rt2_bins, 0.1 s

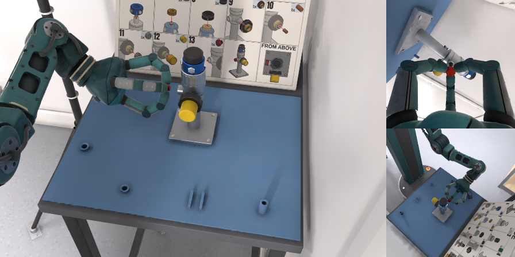R 555 -180 100, 5 -100 -1, 20 1 98, 15, tips 0 -16 136, 14 8 136, -14 8 136. Base. Camera 14 -358 613, 65 16 -74, 23 -97 -1

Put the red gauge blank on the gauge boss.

0 128 127 128 128 128 128 254 128 128 128 128 128 128 128 128 128 128 128 128
